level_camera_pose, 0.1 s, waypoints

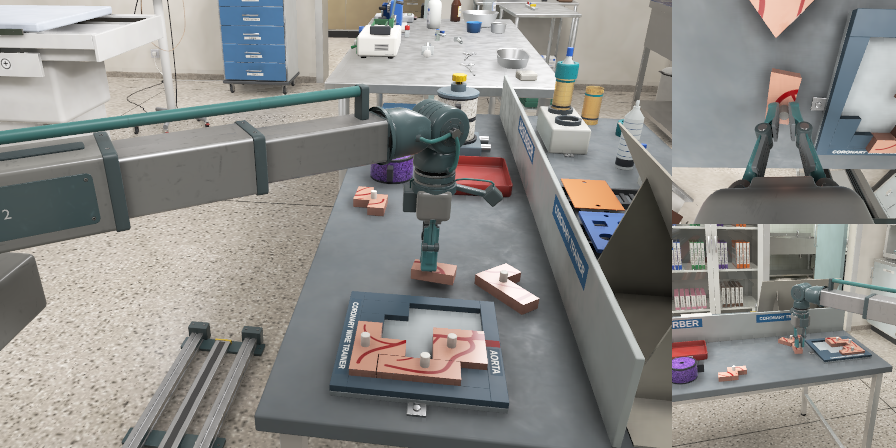R 151 489 859, 0 100 0, -9 0 -100, 12. Base. Camera 537, 0 44 90, 100 1 0
R538622465500600500491500400012 B500500500

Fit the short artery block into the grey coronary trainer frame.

R538612461500600500492500400000
